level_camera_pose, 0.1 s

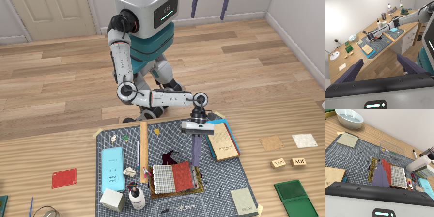R 132 850 361, -8 58 -81, -95 -30 -12, 0. L 205 549 953, -21 62 -76, -91 16 39, 128. Camera 1672, 0 80 60, 100 0 0
R533712340492558419405470488000 L551637488479562424409516539128

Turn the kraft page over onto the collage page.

R533713339492558419405471488000
